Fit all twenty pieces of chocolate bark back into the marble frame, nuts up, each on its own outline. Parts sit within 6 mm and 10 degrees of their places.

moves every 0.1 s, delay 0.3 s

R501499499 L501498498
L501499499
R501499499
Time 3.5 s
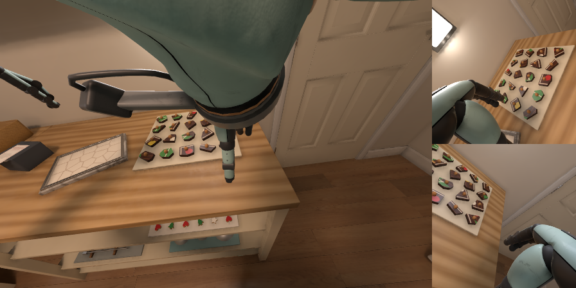C541 R504540288500600500532500595081t513490603i518589604m503590605e568490243 L416521299500600500469500405081t513510603i518411604m503410605e369528244 E520520

Re499497502 Le498495496
Re499494502 Le497491493
R500499498e499493502 Le496489491
Re499493503 L501500498e496489491
Re499491502 Le495487490
Re498490502 Le495484488
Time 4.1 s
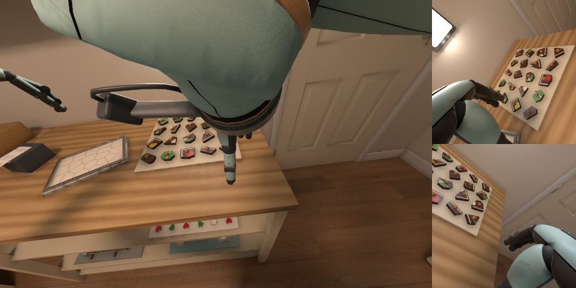C540 R505544291500600500532500595081t513490603i518589604m503590605e568491245 L417525302500600500468500405081t513510603i518411604m503410605e368530243 E520520

R501501499e498490502 Le495482488
Re498489502 Le495481488
Re497488502 Le495480488
Re497488501 Le495479488
Re497489501 Le496479489
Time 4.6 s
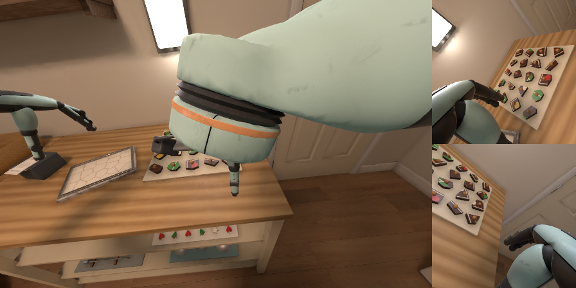C537 R508558298500600500532500595081t513490603i518589604m503590605e570499252 L421539310500600500468500405081t513510603i518411604m503410605e368535245 E520520

Re497490501 Le496480491
Re496490501 Le496479492
R501498499e496489501 Le497477491
Re496490500 L500498498e497478492
Re496491500 Le497480494
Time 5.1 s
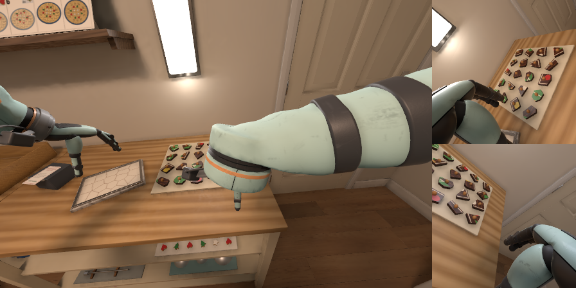C533 R511575307500600500533500594081t513490603i518589604m503590605e571508261 L424556320500600500467500406081t513510603i518411604m503410605e368540249 E520520

Re496491501 Le498479495
Re496492500 L501497499e498478495
R501498498e497493500 Le499482496
Re497495500 Le499486498
Re498496500 Le499488498
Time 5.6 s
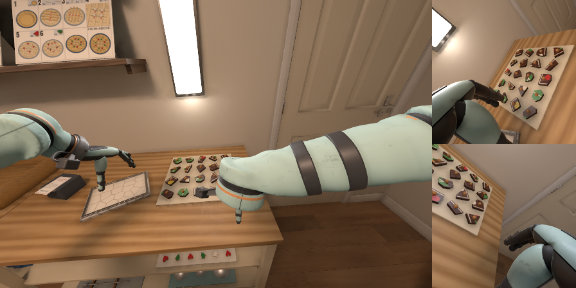C529 R514589315500600500533500594081t513490603i518589604m503590605e572517269 L427570328500600500467500406081t513510603i518411604m503410605e370543254 E520520

Re498497500 Le499490499
L501497498
R500497498
hold
R501497499
